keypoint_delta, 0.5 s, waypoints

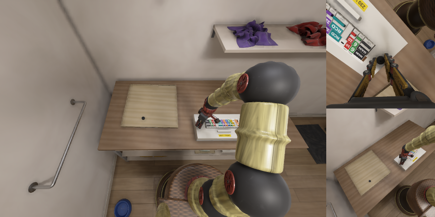R 275 851 411, 0 100 0, -70 0 -71, 25. Base. Camera 1759, 0 84 54, 100 0 0

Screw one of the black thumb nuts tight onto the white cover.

R501501499500499453500499545 B500500500
